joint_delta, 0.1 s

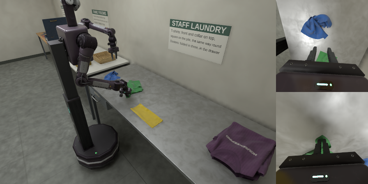R joints -23 -11 20 98 -36 -54 -29, 365 -198 816, 35 26 -90, -63 78 -1, 6. L joints 100 44 -114 98 -73 5 52, 486 228 1065, 0 0 -100, 100 -2 0, 37. Torso joints 901. Base. Camera -302 -1340 1693, 48 69 -54, 81 -59 -4

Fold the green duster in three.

R460510501502515526522502 L501497501498498502501500 T499 B500500500
